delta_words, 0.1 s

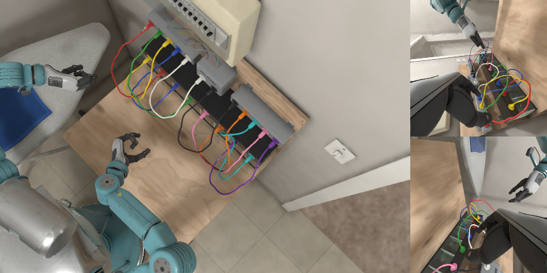R -203 1260 285, 67 61 41, -55 4 84, 28, tips 15 17 125, 15 77 125, 6 43 74. L -373 1185 499, 47 61 64, -84 9 53, 28, tips 15 -17 125, 15 -77 125, 6 -44 74. Base. Camera 1486, 0 97 24, 100 0 0

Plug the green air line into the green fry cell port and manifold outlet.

R left 13 up 2 near 15 cw 2 close 1t500500500i500500500m500500501 L left 29 down 1 near 29 ccw 4t500500500i500500500m500500500 B500500500
